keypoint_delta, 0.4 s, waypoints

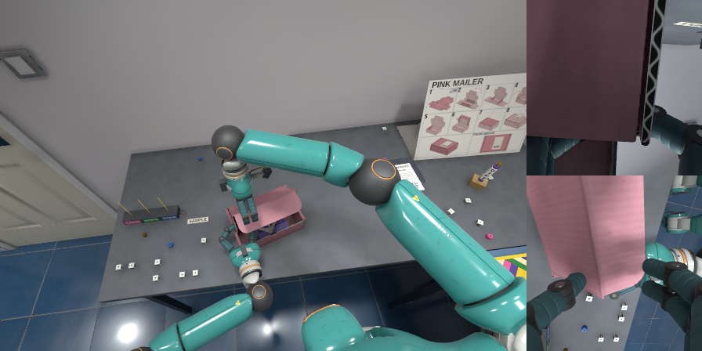R -79 629 321, 5 99 -15, 34 -16 -93, 52, tips 0 -35 145, 12 34 146, -12 34 147. L -129 756 333, -35 13 93, -94 -1 -35, 0, tips 0 9 129, 12 -5 130, -12 -6 130. Base. Camera 848, -4 83 56, 100 5 0

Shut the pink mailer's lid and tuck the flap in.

R499514499497499505502499497t500500500i500500500m500500500 L500500500496500499505500502t500485490i500512492m500514490 B500500500
